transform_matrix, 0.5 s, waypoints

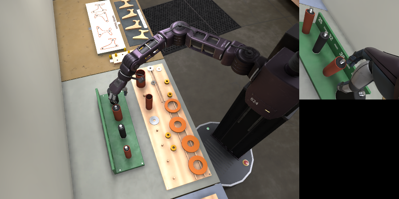R 505 -484 159, 0 0 -100, 100 -1 0, 50, tips 13 8 105, 20 70 106, 6 70 106, -8 34 56, -18 33 50. Base. Camera 761 17 1028, -35 -39 -85, -75 66 1
matrix: 0.013 1.000 0.002 0.505 1.000 -0.013 -0.002 -0.484 -0.002 0.002 -1.000 0.159; gripper: 0.050; thumb: 0.013 0.008 0.105; index: 0.020 0.070 0.106; middle: 0.006 0.070 0.106; ring: -0.008 0.034 0.056; little: -0.018 0.033 0.050
base: 0.000 0.000 0.000

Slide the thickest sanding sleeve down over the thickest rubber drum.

matrix: 0.012 1.000 0.000 0.314 1.000 -0.012 0.002 -0.563 0.002 0.000 -1.000 0.142; gripper: 0.066; thumb: 0.012 0.000 0.105; index: 0.020 0.079 0.105; middle: 0.006 0.079 0.105; ring: -0.009 0.034 0.055
